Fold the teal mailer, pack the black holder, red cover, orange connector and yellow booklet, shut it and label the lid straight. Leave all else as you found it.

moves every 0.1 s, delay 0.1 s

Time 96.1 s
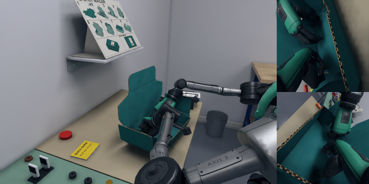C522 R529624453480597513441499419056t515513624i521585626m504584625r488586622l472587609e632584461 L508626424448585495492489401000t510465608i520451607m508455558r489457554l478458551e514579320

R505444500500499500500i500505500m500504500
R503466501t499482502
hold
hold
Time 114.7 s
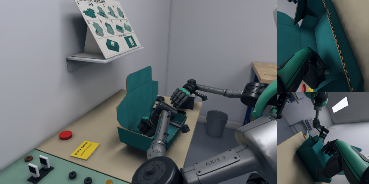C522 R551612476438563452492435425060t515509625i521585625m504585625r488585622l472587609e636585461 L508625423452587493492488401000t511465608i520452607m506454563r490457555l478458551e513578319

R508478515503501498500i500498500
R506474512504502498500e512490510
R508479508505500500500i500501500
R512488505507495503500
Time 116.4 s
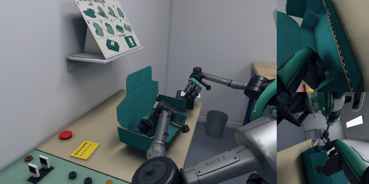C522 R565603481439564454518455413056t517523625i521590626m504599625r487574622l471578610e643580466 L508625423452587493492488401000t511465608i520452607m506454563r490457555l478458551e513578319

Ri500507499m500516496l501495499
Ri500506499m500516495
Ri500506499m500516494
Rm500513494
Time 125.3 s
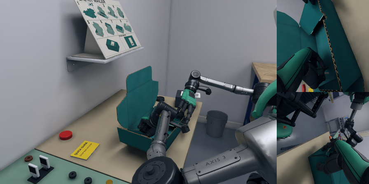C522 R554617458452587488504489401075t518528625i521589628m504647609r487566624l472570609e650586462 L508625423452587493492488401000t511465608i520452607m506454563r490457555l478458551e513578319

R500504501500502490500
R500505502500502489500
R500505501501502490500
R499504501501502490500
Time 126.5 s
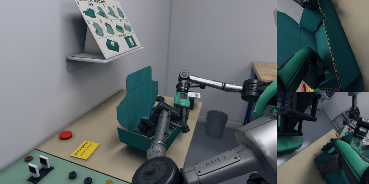C522 R554621458488599491494490401075t518528625i521589628m504647609r487568624l472570609e636582463 L508625423452587493492488401000t511465608i520452607m506454563r490457555l478458551e513578319

hold
hold
R499503500
R499504499
R499505498
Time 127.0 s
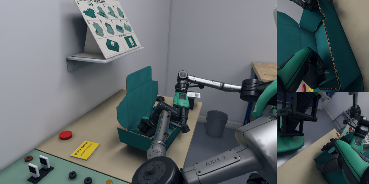C522 R554622458490599492495491401075t518528625i521589628m504647609r487568624l472570609e635582463 L508625423452587493492488401000t511465608i520452607m506454563r490457555l478458551e513578319

R498505499
R498505499
R498504499
hold
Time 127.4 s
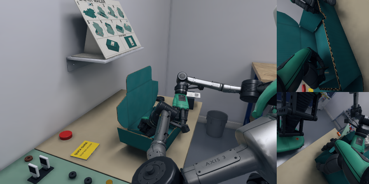C522 R553624457490599492495491401075t518528625i521589628m504647609r487567624l472570609e634583462 L508625423452587493492488401000t511465608i520452607m506454563r490457555l478458551e513578319

Rr500498499
hold
hold
Rt499498500r500500499
Rt500505500r500494498
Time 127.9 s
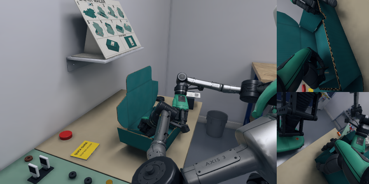C522 R553624457490599492495491401075t518527625i521589628m504647609r487567623l472570609e634583462 L508625423452587493492488401000t511465608i520452607m506454563r490457555l478458551e513578319

Rr501487497
Rr501487497
hold
Rt500504499
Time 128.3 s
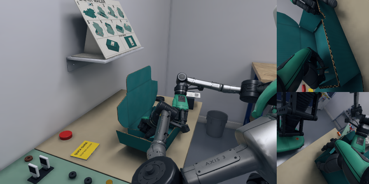C522 R553624457490599492495491401072t518530625i521589628m504647609r487561622l472570609e634583462 L508625423452587493492488401000t511465608i520452607m506454563r490457555l478458551e513578319

Rt500505498
hold
hold
Rt499506498
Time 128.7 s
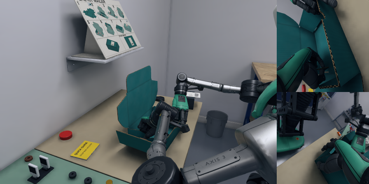C522 R553624457490599492495491401071t518531624i521589628m504647609r487560622l472570609e634583462 L508625423452587493492488401000t511465608i520452607m506454563r490457555l478458551e513578319

Rt499507497
hold
hold
R500500500
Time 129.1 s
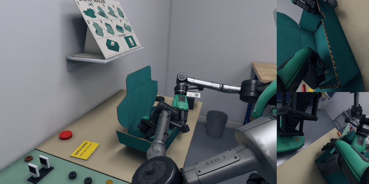C522 R553624457490599492495491401071t517532623i521589628m504647609r487560622l472570609e634583462 L508625423452587493492488401000t511465608i520452607m506454563r490457555l478458551e513578319

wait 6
R500500501
R500500502
hold
hold
R500499501
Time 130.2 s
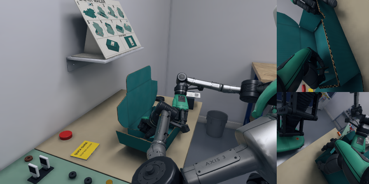C522 R553625457490599492495491401070t517533623i521589628m504647609r487560622l472570609e634583462 L508625423452587493492488401000t511465608i520452607m506454563r490457555l478458551e513578319

hold
hold
Rr502486494
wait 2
Rt500506498r501489495
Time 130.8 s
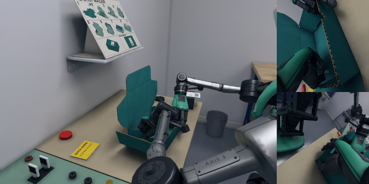C522 R553624457490599492495491401070t517533623i521589628m504647609r488558621l472570609e634583462 L508625423452587493492488401000t511465608i520452607m506454563r490457555l478458551e513578319

Rr501490495
hold
Rt499507498
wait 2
Rr502486493l499490500
Rl501487498
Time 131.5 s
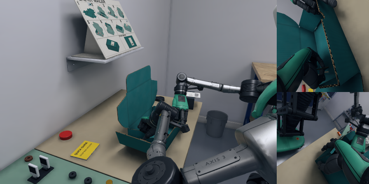C522 R553624457491599492495492400070t517532623i521589628m504647609r487557621l472570609e634583462 L508625423452587493492488401000t511465608i520452607m506454563r490457555l478458551e513578319

Rl502487497
Rr501488494l505488496
Rl505489495
Rl505489495
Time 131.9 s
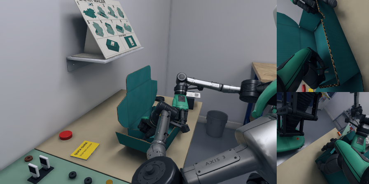C522 R553624457491599492495492400070t517532623i521589628m504647609r488556620l474554606e634583462 L508625423452587493492488401000t511465608i520452607m506454563r490457555l478458551e513578319

Rl504490494
Rt499508498l504490493
hold
hold
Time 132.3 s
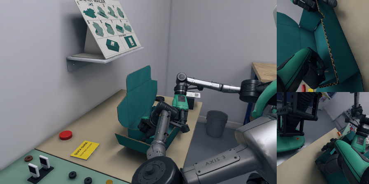C522 R553625457491599492495492400072t517531623i521589628m504647609r488553619l478544602e634583462 L508625423452587493492488401000t511465608i520452607m506454563r490457555l478458551e513578319

Rr501491495l504491492
Rr501490495
R500499503t498511497r502490494l504492494
hold
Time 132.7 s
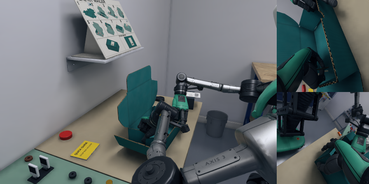C522 R553625457491599492495492400074t517529624i521589628m504647609r487550618l478542599e633582462 L508625423452587493492488401000t511465608i520452607m506454563r490456555l478458551e513578319

R500500503l503494495
Rt497513496r501492495
hold
hold
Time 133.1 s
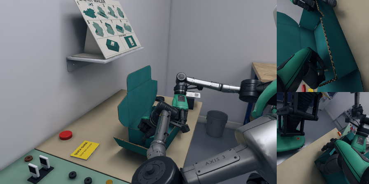C522 R553625458491599492496492400074t518529624i521589628m504647609r489549617l479541599e633582462 L508625423452587493492488401000t510465608i520452607m506454563r490456555l478458551e513578319

Rt497514500
Rt497515499
hold
Rr501491494
hold
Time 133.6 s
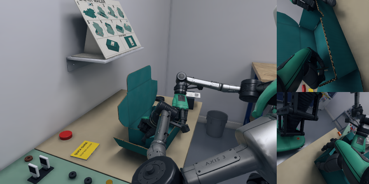C522 R553624458491599493496492400073t518530626i521589628m504647609r489549617l479541599e633582463 L508625423452587493492488401000t510465608i520452607m506454563r490456555l478458551e513578319

Rt496515497
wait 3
Lt507475479i503512493
hold
hold
R500502500
R500504500
R500505500
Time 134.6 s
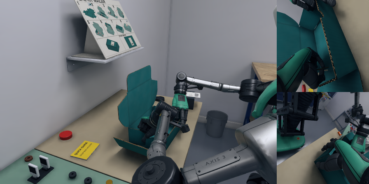C522 R553624458491599493496492400073t518530627i521589628m504647609r489549617l479541599e633582463 L508625423452587493492488401000t510465608i520452607m506454563r490456555l478458551e513578319

R500506500
R500507500
R500507500
R499508500
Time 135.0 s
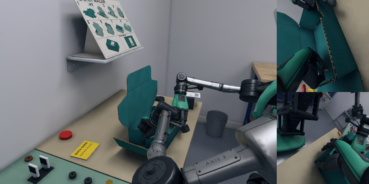C522 R553625458490599493496492400073t518530627i521589628m504647609r489548616l479540598e633582462 L508625423452587493492488401000t510465608i520452607m506454563r490456555l478458551e513578319

R499508500
hold
R500507500
hold
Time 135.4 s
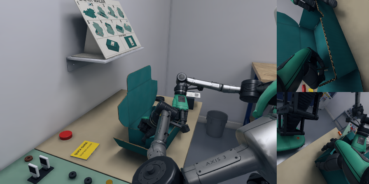C522 R553625458490599493496493400073t518529627i521589628m504647609r489546615l479539597e633582462 L508625423452587493492488401000t510465608i520452607m506454563r490456555l478458551e513578319

hold
hold
Rr500492495l499511506
Rr500491494
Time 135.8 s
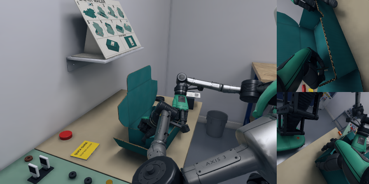C522 R553625458490599493496493400073t518529627i521589628m504647609r490546615l479539597e634583462 L508625423452587493492488401000t510465608i520452607m506454563r490456555l478458551e513578319

Rl500511506
Rl499511505
R499505499l498507504
Rl498505503
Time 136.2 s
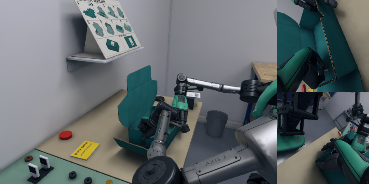C522 R553626459490599493495492400072t518530627i521589628m504647609r491546614l478555606e634583462 L508625423452587493492488401000t510465608i520452607m506454563r490456555l478458551e513578319

Rl498503502
hold
hold
Rr499488491l500502501
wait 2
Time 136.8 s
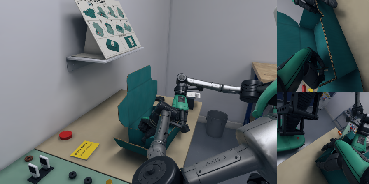C522 R554626458490599493495492400072t517531627i521589628m504647609r490545614l475560609e634583462 L508625423452587493492488401000t510465608i520452607m506454563r490456555l478458551e513578319

Rr500489492
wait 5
R499505499
R499506499
R499507499
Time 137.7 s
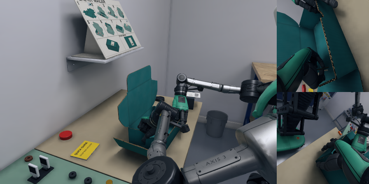C522 R554626458490599493495492400072t517531627i521589628m504647609r490545613l475561609e634583462 L508625423452587493492488401000t510465608i520452607m506454563r490456555l478458551e513578319

R498508499
R498508499
R498508499e500500501
hold
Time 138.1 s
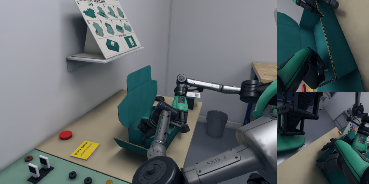C522 R554627458490599493495492400072t517531627i521589628m505647608r490543611l475561609e634583462 L508625423452587493492488401000t510465608i520452607m506454563r490456555l478458551e513578319

Rm499500499
R499506499499501499500m499501498
hold
Rm499499500
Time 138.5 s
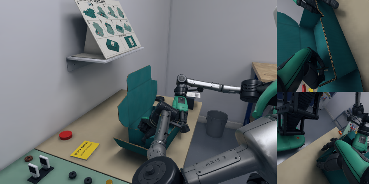C522 R554627459490599493495492400072t517531627i521589628m504648607r490542611l475561609e634582463 L508625423452587493492488401000t510465608i520452607m506454563r490456555l478458551e513578319

Rm499498502
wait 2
Rm501500501r500513507
Rm502499502
Rr501513507
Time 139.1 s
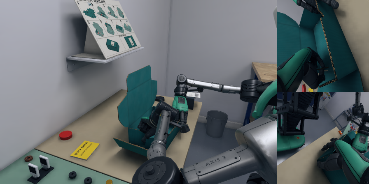C522 R554627459490599493495492400070t516533626i521589628m505648607r490549615l475561609e634583463 L508625423452587493492488401000t510465608i520452607m506454563r490456555l478458551e513578319

Rm500496504r502514505
Rm497495505r502514504
Rm496495505r500510504
hold
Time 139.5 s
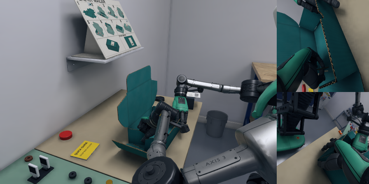C522 R554628459490599492494492400068t515535626i521589628m505646610r491568622l475561609e634583463 L507625423452587493492488401000t510465608i520452607m506454563r490456555l478458551e513578319

hold
hold
hold
R499502498
R499501499
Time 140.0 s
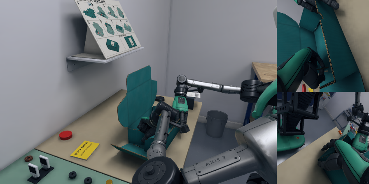C522 R554628459490599492494492400066t515536626i521589628m503644612r490571624l475561609e634583463 L507625423452587493492488401000t510465608i520452607m506454563r490456555l478458551e513578319

R499499500499500500500
R499498501499499500500
R500496501499498501500
R499495501500497501500m502505494
R500494501500497501500m503505494
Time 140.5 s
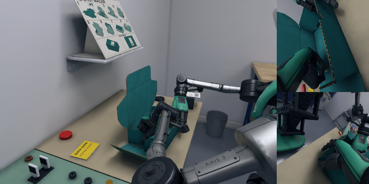C522 R554627459490599492496491400064t515537625i521589628m503643612r490571624l475561609e634582463 L507625423452587493492488401000t511465608i520452607m506454563r490457555l478458551e513578319

R500494501500497501500t499505498m504505494r500498500
R500495501500498501500t498504499m501502497
R500495501500498501500t498502499m499499501
R500496501m498498502
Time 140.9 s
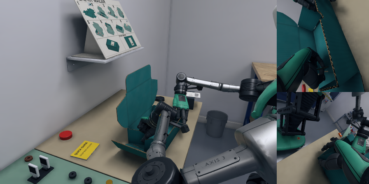C522 R554625460488599491500491400063t515541624i521589628m506649606r490571625l475561609e633581463 L507625423452587493492488401000t511465608i520451607m506454563r490457555l478458551e513578319

hold
hold
R500500500
hold
Rm500500501r497487497
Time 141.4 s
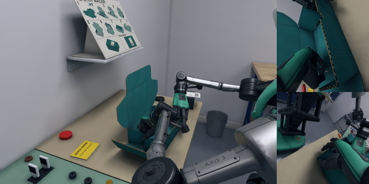C522 R554624460488599491501491400062t514541624i521589628m505647607r490571625l475561609e633581463 L507625423452587493492488401000t511465608i520451607m506454563r490457555l478458551e513578319

hold
Rr498490498
Rt499503499r500498500
Rt498503499
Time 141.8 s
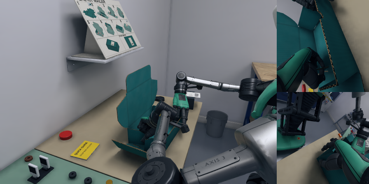C522 R554624460488599491501491400063t513540624i521589628m505647608r487562623l475561609e633581463 L507625423452587493492488401000t511465608i520451607m506454563r490457555l478458551e513578319

Rr501500500
Rt498502499
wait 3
R500501500
R500502500
R500502500
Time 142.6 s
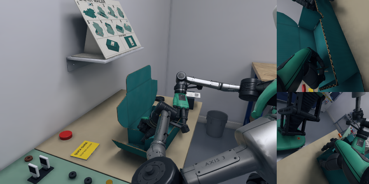C522 R554624460488599491501491400062t513540624i521589628m505647608r488563624l475561609e633581463 L507625423452587493492488401000t511465608i520451607m506454563r490457555l478458551e513578319

R500502500
R500503500
hold
hold
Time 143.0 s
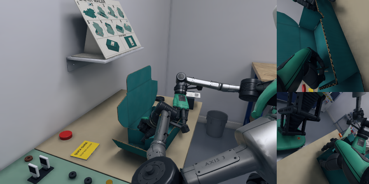C522 R554625460488599491501491400062t513540624i521589628m505647608r488563623l475561609e633582463 L507625423451587493492487401000t511465608i520451607m506454563r490456555l478458551e513578319

hold
hold
Rt505524488r501485494
Rt506526487
Rt504521489r501488495
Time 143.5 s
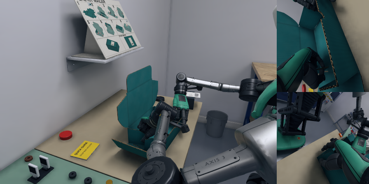C522 R554625460488599491501491400053t516550620i521589628m505647608r488559622l475561609e633582463 L507625423452587493492488401000t511465608i520451607m506454563r490457555l478458551e513578319

Rt499512493i500499500m499499500
Rt497509495
Rt496508496m498499500r501491496
R499500500t496507496i499501500m499500500r501492497
hold
Ri499499500m501501500
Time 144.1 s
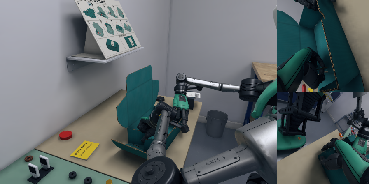C522 R554626460488599491502491400052t516550620i521589628m503646608r488559622l475561609e633582463 L507625423452587493492488401000t511465608i520451607m506454563r490457555l478458551e513578319

Ri500496500
Ri500495500
Ri500496500
Rm500499501
R499500499i500501500
R499502499
R499503500
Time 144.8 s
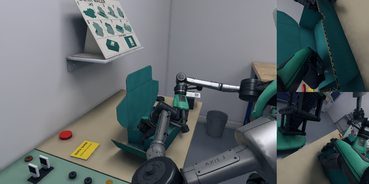C522 R554626460488599491502491400051t516550620i520584627m504647609r488559622l475561609e633582463 L507625423452587493492488401000t511465608i520451607m506454563r490457555l478458551e513578319

R499504500
R499504500
R499505499
R499506499
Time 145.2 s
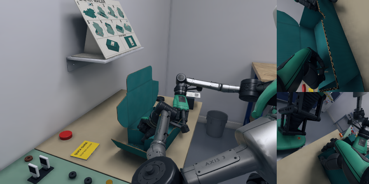C522 R554626460488599491502491400051t516550619i520586627m504647608r488559622l475561609e633582463 L507625423451587493492487401000t511465608i520451607m506454563r490456555l478458551e513578319

R499507499500500500500
R499508499m500499500
R499508499
R499508499
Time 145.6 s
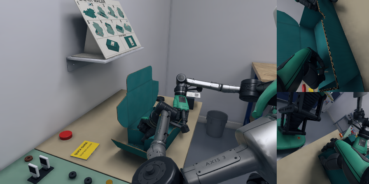C522 R554627460487599491502491400050t516551619i520586627m504647608r488558621l475561609e633582463 L507625423451587493492487401000t511465608i520451607m506454563r490456555l478458551e513578319

Rm500499501
hold
hold
Lt503486491i501507497
Lt501500500i500501500m500500501
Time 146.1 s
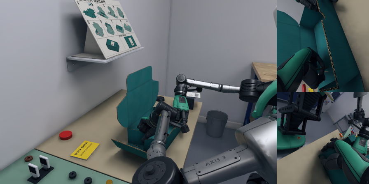C522 R554627461487599491503491400050t516551619i520586627m504647608r488558621l475561609e633582463 L507625422451587493492487401000t511465608i520451607m506454563r490456555l478458551e513578319

Lt500501500i500499500m500500501
Lt500501499i499498500m500499500
Lt500501499i499497501m500500499
Lt500502499i499497501
Lt504506499i499490500m500500502r500501504l501502502
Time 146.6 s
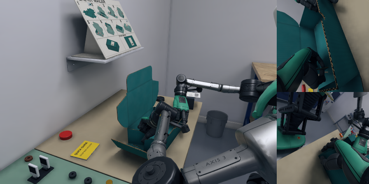C522 R554627461487599491502491400050t515551619i520586627m504647608r488558621l475561609e633582463 L508626423452587493492488401002t510468608i519449608m506453563r490457556l478458551e513579319

Lt505509499i498485499m500501504l500501503
Rm500500501 Lt505510500i498486500m500502508r500502507l501502505
Rm499499502 Lt505509500i499492500m500502505l500501504
Lt504505499m500501505r500500503
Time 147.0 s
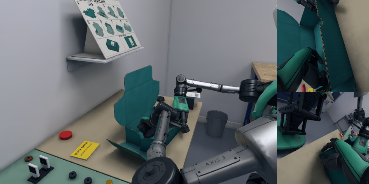C522 R554628460487599491503491400049t515553618i520586627m505647608r488558621l475561609e633582463 L508626423452587493492488401015t515475607i517435608m506455568r490458560l478460554e513579319

Lm500501504r500500502l500500502
Rm498497503 Lt502501499r500500502
Rm498496503 L500499500t501501499l501500502
Lt501500499
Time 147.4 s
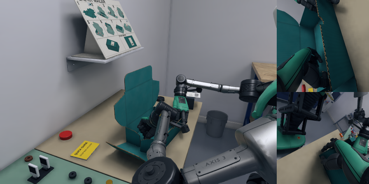C522 R554628460487599491503491400049t515552618i520586627m504647608r488558621l475561609e633582463 L508626423452587493492488401019t518479606i517432608m506457574r490459565l478460558e513579319

L500498501t500500499r500501501
L500497501
L501497501499500499500t499499501
L501497501t499497501
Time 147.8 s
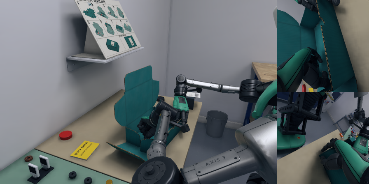C522 R554628460486599491503491400048t515552618i520586627m504645610r488558621l475561609e633582463 L508625423452587493492488401019t519479605i517432608m506457574r490460566l479460559e513578319

L500497502t499495500
Lt499497501
L500499501
hold
